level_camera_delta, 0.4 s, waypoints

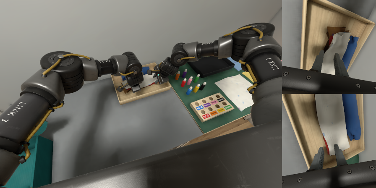R 97 589 533, -23 89 39, -33 -45 83, 28. L -48 589 475, -7 89 46, -33 -46 83, 28. Base. Head -14 55. Camera 675, 0 82 57, 100 0 0

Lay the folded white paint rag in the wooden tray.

R505482489500500500500 L505482489500500500500 B500500500
